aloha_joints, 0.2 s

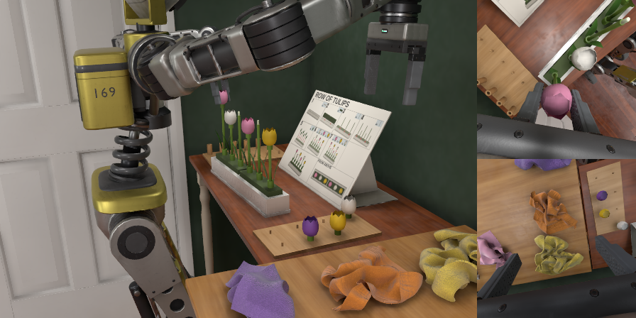R joints 120 65 -100 87 -77 112 -157, 417 -401 392, -8 0 -100, 0 100 0, 110. L joints 94 99 -87 128 -83 85 -24, 307 364 263, 12 -14 -98, -81 -59 -1, 38. Torso joints 447. Base. Camera -81 -1122 546, 27 91 -31, 96 -29 -4
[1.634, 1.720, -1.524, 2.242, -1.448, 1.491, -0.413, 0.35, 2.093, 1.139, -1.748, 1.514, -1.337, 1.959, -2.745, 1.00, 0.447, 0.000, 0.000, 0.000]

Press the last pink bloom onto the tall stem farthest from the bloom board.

[1.633, 1.714, -1.520, 2.238, -1.435, 1.505, -0.409, 0.48, 2.094, 1.139, -1.747, 1.513, -1.337, 1.962, -2.746, 1.00, 0.446, 0.000, 0.000, 0.000]
